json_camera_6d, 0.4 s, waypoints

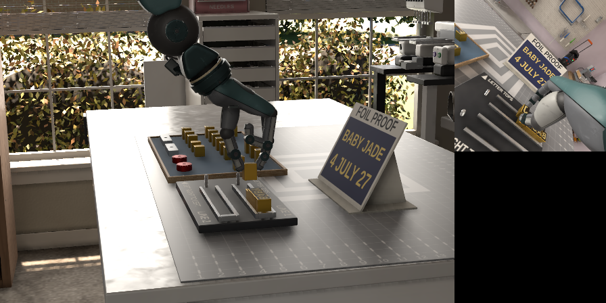R 35 16 1170, 2 98 22, 98 -6 18, 6, tips 15 31 124, 16 61 125, 7 45 63. Base. Camera 348, -2 -98 -22
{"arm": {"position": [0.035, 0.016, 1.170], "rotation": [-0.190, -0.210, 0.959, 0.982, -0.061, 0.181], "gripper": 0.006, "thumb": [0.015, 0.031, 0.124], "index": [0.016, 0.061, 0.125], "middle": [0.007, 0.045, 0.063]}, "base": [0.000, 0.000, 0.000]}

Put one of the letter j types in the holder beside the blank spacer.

{"arm": {"position": [0.038, 0.042, 1.175], "rotation": [-0.181, -0.217, 0.959, 0.983, -0.064, 0.171], "gripper": 0.000, "thumb": [0.016, 0.045, 0.120], "index": [0.017, 0.050, 0.122], "middle": [0.007, 0.045, 0.063]}, "base": [0.000, 0.000, 0.000]}
